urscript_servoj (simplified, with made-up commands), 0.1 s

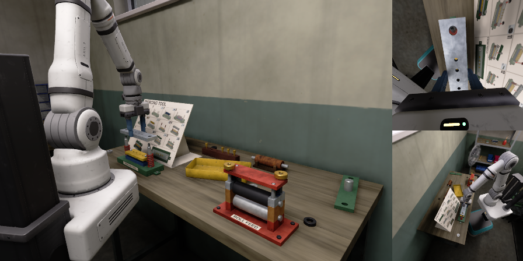R joints 1 9 134 0 37 -55, 412 -6 153, -1 0 -100, 81 -58 0, 47. Torso joints 540. Base. Camera -494 -453 402, 95 20 -25, 20 -98 -5
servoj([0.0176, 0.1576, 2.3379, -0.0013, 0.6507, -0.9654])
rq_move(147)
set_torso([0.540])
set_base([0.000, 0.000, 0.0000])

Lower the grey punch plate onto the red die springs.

servoj([-0.0125, 0.1885, 2.3272, -0.0045, 0.6332, -0.9456])
rq_move(170)
